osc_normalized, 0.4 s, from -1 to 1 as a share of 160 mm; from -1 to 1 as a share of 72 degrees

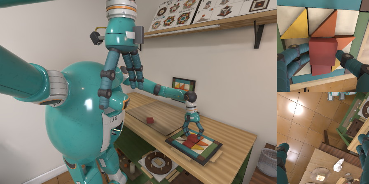R 327 -250 451, 0 0 -100, 0 100 0, 126, tips 0 -75 146, 12 74 147, -12 74 147. L 509 248 60, 18 -15 -97, 85 -47 23, 47, tips 0 32 145, 12 -32 147, -12 -32 147. Base. Camera 472 -506 534, -38 88 -28, 92 39 0

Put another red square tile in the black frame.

[0.000, 0.000, 0.000, 0.000, 0.000, 0.000, -1.00, 0.000, 0.000, 0.000, 0.000, 0.000, 0.000, 0.000, 0.000, 0.000, 0.003, 0.003, -0.077, 0.000, 0.000, 0.000, 0.49, 0.000, 0.000, 0.000, 0.000, 0.000, 0.000, 0.000, 0.000, 0.000, 0.000, 0.000, 0.000]
